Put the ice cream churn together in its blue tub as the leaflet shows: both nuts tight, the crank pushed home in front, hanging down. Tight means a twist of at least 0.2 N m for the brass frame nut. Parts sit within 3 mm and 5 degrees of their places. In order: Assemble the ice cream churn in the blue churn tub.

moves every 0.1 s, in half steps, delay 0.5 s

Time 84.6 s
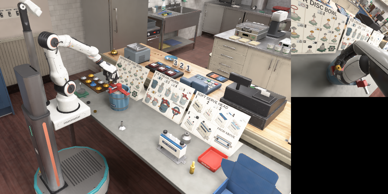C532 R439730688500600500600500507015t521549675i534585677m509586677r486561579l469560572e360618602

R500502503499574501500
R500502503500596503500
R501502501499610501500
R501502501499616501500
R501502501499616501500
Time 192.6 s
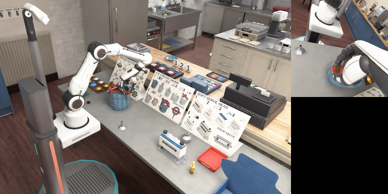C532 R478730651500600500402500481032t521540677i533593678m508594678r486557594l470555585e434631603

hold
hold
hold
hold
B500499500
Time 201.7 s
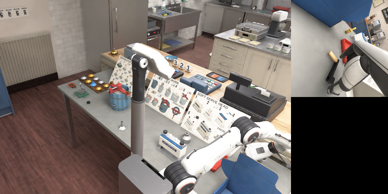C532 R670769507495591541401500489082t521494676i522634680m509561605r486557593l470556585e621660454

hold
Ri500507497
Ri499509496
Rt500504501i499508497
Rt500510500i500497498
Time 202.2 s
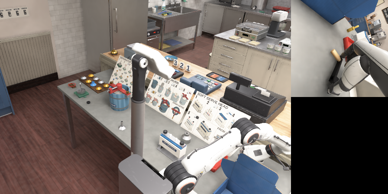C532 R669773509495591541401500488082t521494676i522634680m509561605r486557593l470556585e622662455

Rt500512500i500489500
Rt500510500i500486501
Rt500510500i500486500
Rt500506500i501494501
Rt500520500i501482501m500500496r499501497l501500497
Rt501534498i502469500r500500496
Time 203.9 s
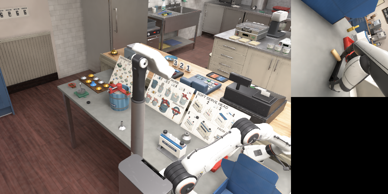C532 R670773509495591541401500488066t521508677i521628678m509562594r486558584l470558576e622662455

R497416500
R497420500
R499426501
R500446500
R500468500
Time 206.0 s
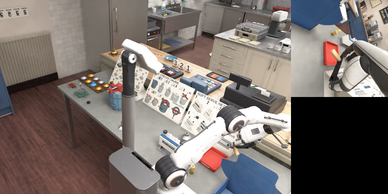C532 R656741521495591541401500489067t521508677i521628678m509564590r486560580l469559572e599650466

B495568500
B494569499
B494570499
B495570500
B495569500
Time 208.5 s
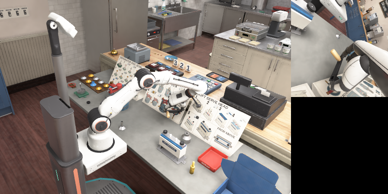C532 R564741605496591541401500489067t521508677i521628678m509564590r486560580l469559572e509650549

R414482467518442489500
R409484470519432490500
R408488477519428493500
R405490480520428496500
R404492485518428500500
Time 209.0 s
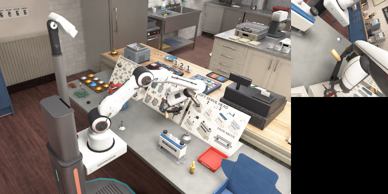C532 R556738601493589545404506474067t521508677i521628678m509564590r486560580l469559572e502642546

R404492488517428502500
R406494492517428502500
R403494495517426505500
R402494499517426507500
R401494503516428509500
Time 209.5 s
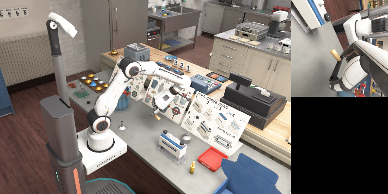C532 R530735595467580551441524423067t521508677i521628678m509564590r486560580l469559572e485629544

R403496505515428510500
R403496508515428510500
R402496512515428513500
R403496513512428516500
R405498514510430516500
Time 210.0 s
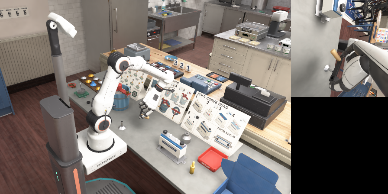C532 R502733594435570530500540408067t521508677i521628678m509564590r486560580l469559572e471623544

R403498516510430516500
R401498519508430521500
R402498520506432521500
R404500522503434521500
R405500523501434523500
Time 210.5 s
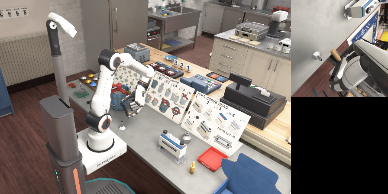C532 R474732595421559486552553433067t521508677i521628678m509564590r486560580l469559572e460621546

R405502526500432524500
R405502526499434523500
R405504526496434523500
R410504527494434524500
R414506528492436525500
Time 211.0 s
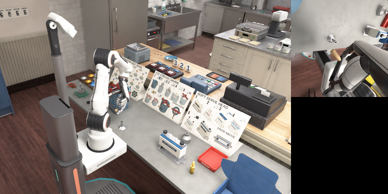C532 R447732598438546437571568480067t521508677i521628678m509564590r486560580l469559572e451623554

R415506529487436523500
R418508529484436524500
R423510530483436522500
R431510533480436520500
R436512537477434520500
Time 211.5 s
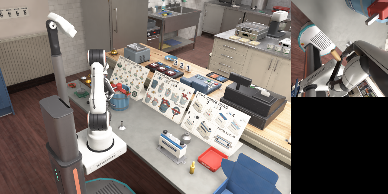C532 R424732604485532407554582519067t521508677i521628678m509564590r486560580l469559572e437630568

R444514539476436519500
R456516541474436517500
R475520547471438515500
R491524556470438513500
R519530570471442509500
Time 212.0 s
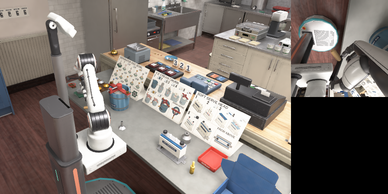C532 R405735615548515414517595526067t521508677i521628678m509564590r486560580l469559572e418644580

R544534577473452506500
R567534575483470504500
R575532566493484502500
R561522546
R540514527
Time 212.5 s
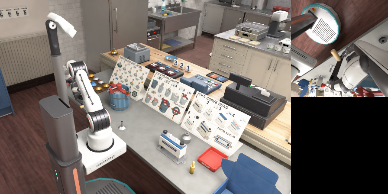C532 R404741633588504452496600503067t521508677i521628678m509564590r486560580l469559572e404661587

R521504513
hold
hold
hold
hold
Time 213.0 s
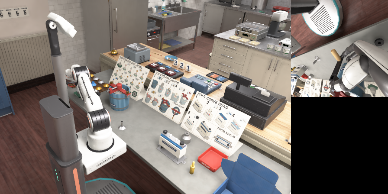C532 R418747647592503462495600496067t521508677i520628678m509564590r486560580l469559572e407670594

hold
R504498498
hold
R503500497
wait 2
R507490495499500501500
R514482491
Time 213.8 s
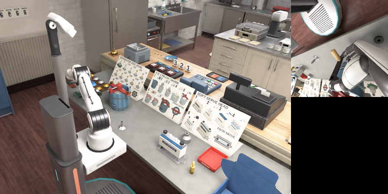C532 R419747647592503462495600497067t521508677i520628678m509564590r486560580l469559572e407669594

R520474486500498503500t500537497m500500499r499501499
R526468483500498503500
R527468484500500503500
R523476489500500503500
R518488495
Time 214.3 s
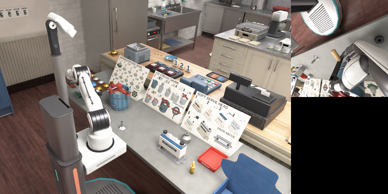C532 R420746646592503462495600496067t521508677i520628678m509564590r486560580l469559572e408667594

R515496498
R513498498t503538497
R507498498
R504498498
hold
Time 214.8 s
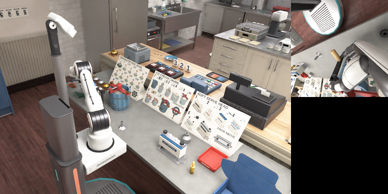C532 R426740643593505463493600496067t520508677i521628678m509564589r485561579l469559572e412658590

hold
hold
hold
R503500497
R504500498
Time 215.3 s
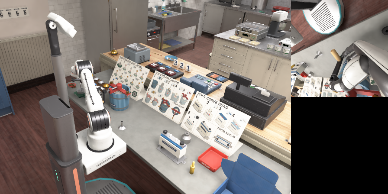C532 R428740643593505463493600496067t520508677i521628678m509564589r485561579l469559572e413657590

R507500498
R508500499
R507500498
R507500498
R507500498
R507498501
R507498504
R509498505500500503500
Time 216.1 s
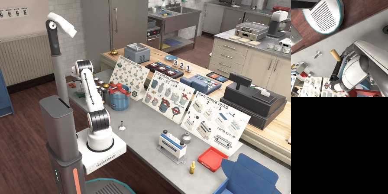C532 R430740643593505463493600496067t521508677i521628678m509564589r485561579l469559572e414657590

hold
hold
Rt497538496
hold
hold
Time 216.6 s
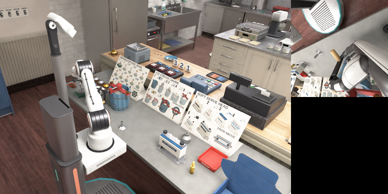C532 R430740644593505463493600496067t523508677i520628678m509564589r485561579l469559572e414658590

R503498497
R500498494
R501500496
R504502498
hold
R507500498
R507498498
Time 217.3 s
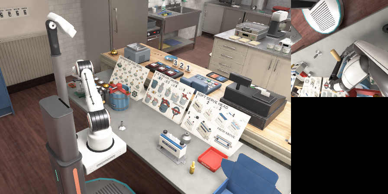C532 R430740644593505463493600496067t522508677i520628678m509564589r485561579l469559572e414657590

R505496497
R503496500t498538496i504463498
R501496501
R501498501
R501500501
R500504500t502537497
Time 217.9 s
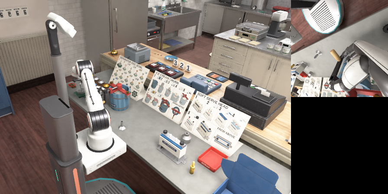C532 R430740644593505463493600496067t522508677i520628678m509564589r485561579l469559572e414657590

R501504498
R504504496
R505502494
R505500494
R505498494t503539496i502465497
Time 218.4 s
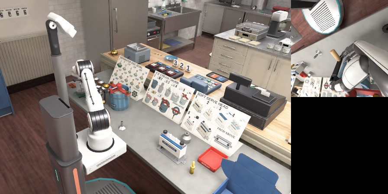C532 R430740644593506463492600496067t519507677i522627678m509564589r485561579l469559572e414657590

R504496496
R501494499
R499496501
R499500501
R499502501t504537497
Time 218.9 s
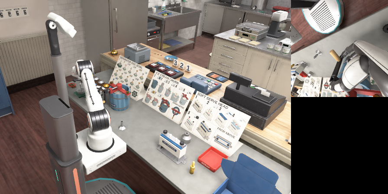C532 R430740644593505463493600496068t519506677i522627678m509564589r485561579l469559572e414657590

R499504499
R503502497
R504500496
R505500497
R506500500
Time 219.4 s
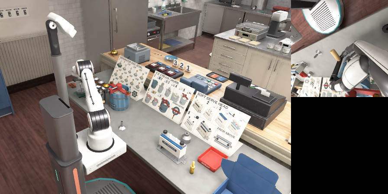C532 R430740644593506463492600496067t521507677i522628678m509564589r485561579l469559572e414657590

R507500501
hold
hold
hold
R505500497
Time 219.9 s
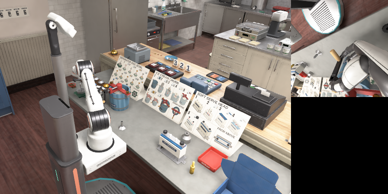C532 R430740645593506463492600496067t522507677i522627678m509564589r485561579l469559572e414658591

R505500494
R505502494
R505504497
R508502497
R510500495
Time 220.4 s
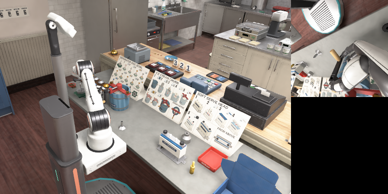C532 R431740645593505463493600496067t522507677i522627678m509564589r485561579l469559572e414658591

R510498495
R507496495
R504494498t503539496i501465498
R501496501
R500498503
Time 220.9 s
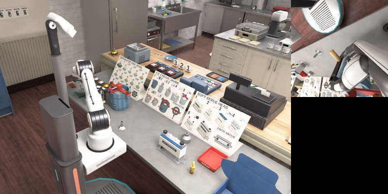C532 R431740644593505463493600496068t522507677i522627678m509564589r485561579l469559572e414657590

R500502503
R500504500
R503506497
R505504494
R508502491
